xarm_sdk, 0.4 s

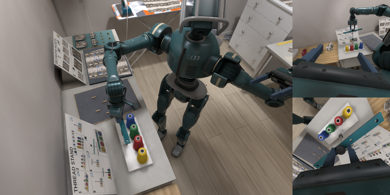R 549 -66 338, 1 0 -100, 85 52 1, 37. L 172 386 550, 78 -54 -33, -63 -68 -38, 110. Base. Camera 830 314 1080, -48 -38 -79, -63 77 1
right.set_servo_cartesian([549.1, -66.4, 337.6, 179.6, 0.2, 121.7])
right.set_gripper_position(287)
left.set_servo_cartesian([172.0, 385.9, 549.5, -130.8, -59.9, -87.9])
left.set_gripper_position(850)
base.move(0.0, 0.0, 0.0)

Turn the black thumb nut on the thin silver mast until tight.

right.set_servo_cartesian([549.1, -66.5, 337.6, 180.0, 0.4, 172.1])
left.set_servo_cartesian([171.9, 385.6, 549.6, -130.8, -59.9, -87.9])
base.move(-0.1, -0.1, 0.0)
